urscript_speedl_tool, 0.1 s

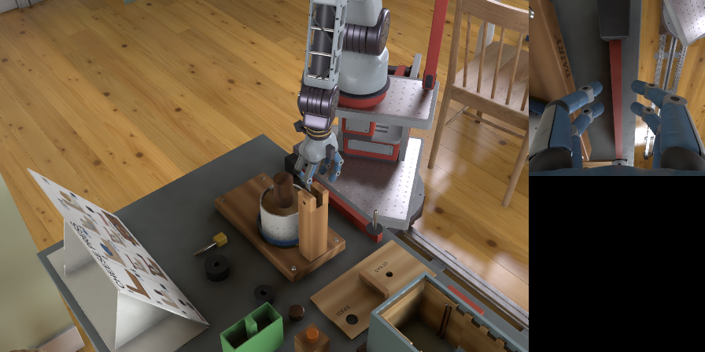R 81 1040 1098, 0 100 0, 80 0 59, 40, tips 18 -28 146, 18 28 147, -18 29 147, -18 -28 147. Base. Camera 1087, -4 68 73, 100 5 0

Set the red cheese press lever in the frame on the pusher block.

speedl(in_tool([-0.003, 0.002, 0.070, 0.00, 0.00, 0.00]), a=5)
rq_move(188)
set_thumb([0.000, 0.005, -0.010])
set_index([0.000, -0.027, -0.010])
set_middle([0.000, -0.021, -0.010])
set_ring([0.000, 0.027, -0.010])
set_base([0.000, 0.000, 0.00])
